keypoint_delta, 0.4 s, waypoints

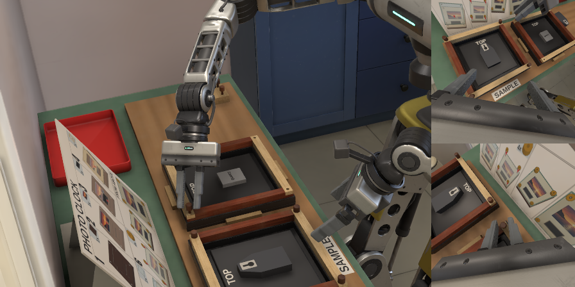R -121 876 1122, -11 78 -62, -99 -1 15, 22. L 138 812 987, -59 77 26, 40 0 91, 110. Base. Camera 955, -4 55 83, 100 8 0

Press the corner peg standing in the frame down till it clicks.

R500498500504500499496500500 L499500500 B500500500
